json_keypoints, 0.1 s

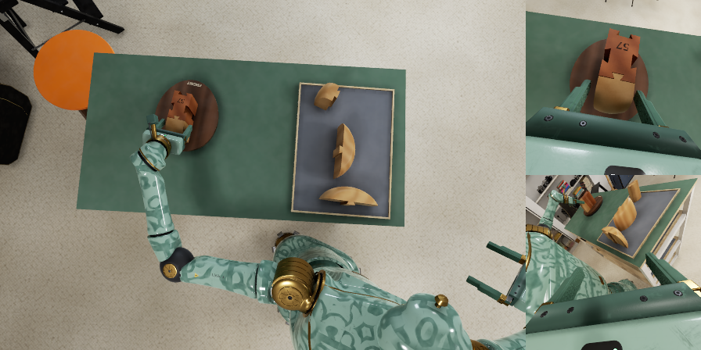R 324 -178 287, 13 84 -52, 89 -33 -31, 110. L 338 745 120, 65 13 -75, 20 -98 0, 78. Base. Camera 206 389 1171, 10 4 -99, 42 -91 1
{"right": {"points": [308.4, -279.0, 349.2, 266.7, -156.1, 307.1, 382.1, -199.6, 266.2]}, "left": {"points": [260.6, 728.7, 209.8, 348.2, 697.1, 119.7, 328.4, 792.6, 119.7]}, "base": [0.0, 0.0, 0.000]}

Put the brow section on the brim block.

{"left": {"points": [260.3, 728.6, 213.1, 347.9, 696.9, 123.0, 328.1, 792.5, 123.0]}, "base": [0.2, -0.2, 0.000]}
